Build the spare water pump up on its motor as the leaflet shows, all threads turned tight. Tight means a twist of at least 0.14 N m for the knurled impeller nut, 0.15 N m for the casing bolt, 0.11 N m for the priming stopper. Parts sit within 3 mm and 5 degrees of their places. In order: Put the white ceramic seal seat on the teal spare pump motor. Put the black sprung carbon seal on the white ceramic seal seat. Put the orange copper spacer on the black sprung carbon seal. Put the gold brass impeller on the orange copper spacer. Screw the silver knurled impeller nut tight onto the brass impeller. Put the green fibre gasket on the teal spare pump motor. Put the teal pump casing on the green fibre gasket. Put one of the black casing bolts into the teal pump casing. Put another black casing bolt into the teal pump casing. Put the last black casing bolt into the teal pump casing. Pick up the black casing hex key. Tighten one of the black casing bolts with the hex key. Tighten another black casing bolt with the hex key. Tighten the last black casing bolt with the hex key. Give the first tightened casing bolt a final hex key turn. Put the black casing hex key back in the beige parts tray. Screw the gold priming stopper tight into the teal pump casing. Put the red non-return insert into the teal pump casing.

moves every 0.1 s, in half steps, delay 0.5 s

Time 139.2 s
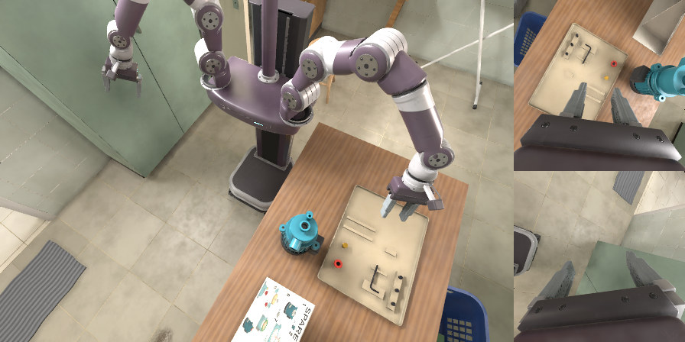C563 R364665421459591488410458490094e441571445 L610680302493591458400497509046e568590366

L592596508503462498500
L580602509504464495500
L569604509504466495500
L553596508502470496500
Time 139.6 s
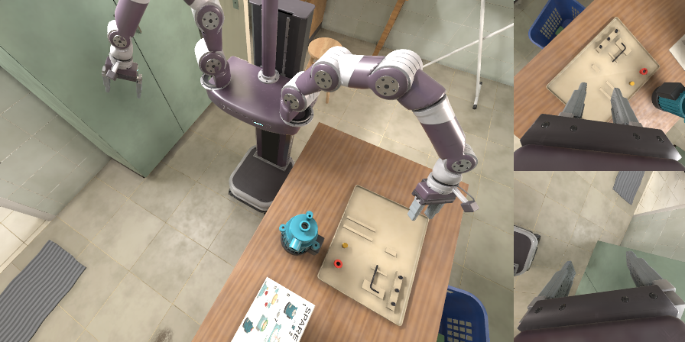C563 R364665421459591488410458490094e441570445 L632691304503592462401497484046e582602362

L539580505501476497500
L524554503501484497500
L511524502501492497500
hold
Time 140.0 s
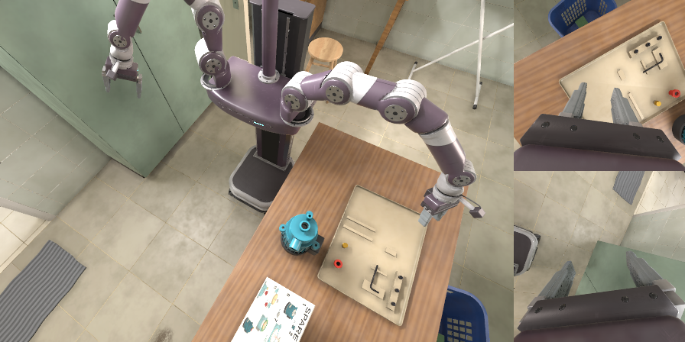C563 R364665421459590488410458490094e441570445 L649712306513594467409498459046e592621358

hold
hold
hold
hold
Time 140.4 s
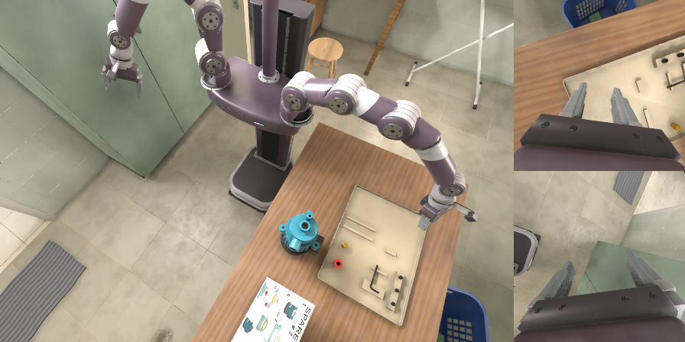C563 R364665421459590488410458490094e440571445 L655724307517594470414499448046e595632357

L499500498
hold
hold
hold
B503500500
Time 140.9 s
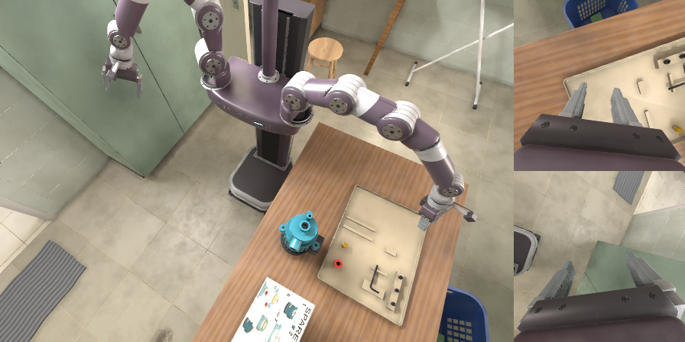C563 R364665421459590488410458490094e441571445 L655724307518594470414500448046e595632356

B511500500
B522500500
B533501501
B544501501
B553501501
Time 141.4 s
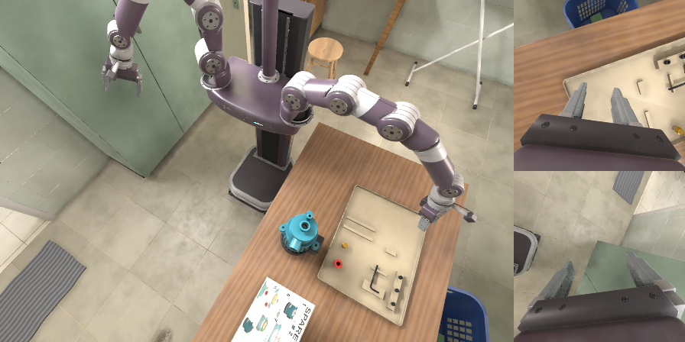C563 R364665421459590488410458490094e440571444 L655724307518594470414500448046e595633356

B560501501
B565501501
B569501501
B569501501
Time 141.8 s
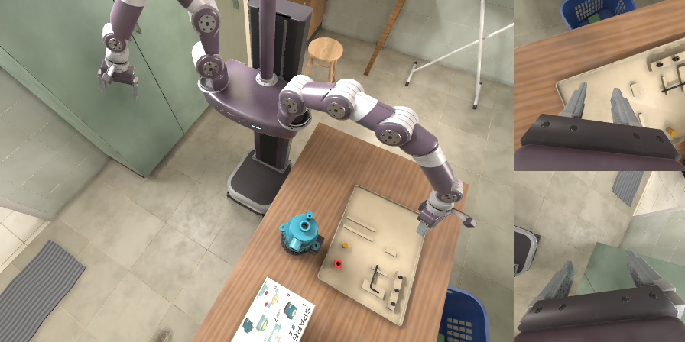C563 R359665413459590487410458490094e434571433 L650724298518594470414500448046e589633345

B567501501
B564501501
B557501501
B550501501
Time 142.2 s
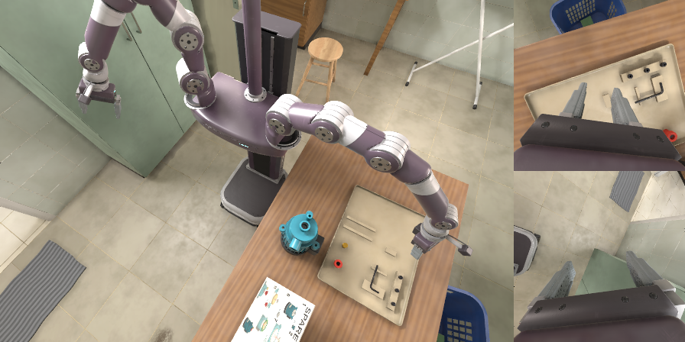C563 R347665390459590487410458490094e421571410 L638724276518594470415500448046e576633322

B542500501
B530500501
L499496506 B518500501
hold
